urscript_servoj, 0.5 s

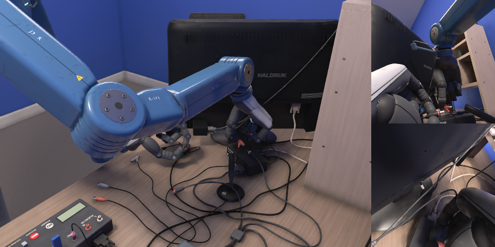R joints 47 22 -61 78 40 -70 40, 776 -61 68, -29 5 -96, 95 16 -28, 0, tips 25 54 154, 27 77 157, 9 64 90, -14 60 80, -31 59 73. L joints 8 14 -68 88 -89 -68 130, 605 -80 72, 85 -25 -46, -52 -35 -78, 0, tips 25 -55 153, 26 -78 156, 9 -64 89, -15 -61 80, -31 -59 72. Torso joints 507. Camera 480 -973 659, 12 87 -48, 99 -13 0
servoj([0.8131, 0.3892, -1.0560, 1.3694, 0.7042, -1.2277, 0.6946]) # right
rq_move(255) # right
set_thumb([0.025, 0.054, 0.154]) # right
set_index([0.027, 0.077, 0.157]) # right
set_middle([0.009, 0.064, 0.090]) # right
set_ring([-0.014, 0.060, 0.080]) # right
set_little([-0.031, 0.059, 0.073]) # right
servoj([0.1423, 0.2398, -1.1870, 1.5379, -1.5455, -1.1913, 2.2751]) # left
rq_move(255) # left
set_thumb([0.025, -0.055, 0.153]) # left
set_index([0.026, -0.078, 0.156]) # left
set_middle([0.009, -0.064, 0.089]) # left
set_ring([-0.015, -0.061, 0.080]) # left
set_little([-0.031, -0.059, 0.072]) # left
set_torso([0.507])

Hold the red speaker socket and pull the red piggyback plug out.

servoj([0.7959, 0.3828, -1.0601, 1.3447, 0.6801, -1.1888, 0.6920]) # right
set_thumb([0.027, 0.068, 0.147]) # right
set_index([0.030, 0.062, 0.148]) # right
set_middle([0.009, 0.064, 0.089]) # right
set_ring([-0.014, 0.061, 0.079]) # right
set_little([-0.030, 0.059, 0.073]) # right
servoj([0.1426, 0.2394, -1.1866, 1.5379, -1.5445, -1.1902, 2.2730]) # left
set_thumb([0.029, -0.072, 0.144]) # left
set_index([0.030, -0.060, 0.145]) # left
set_ring([-0.014, -0.060, 0.079]) # left
set_little([-0.031, -0.059, 0.073]) # left
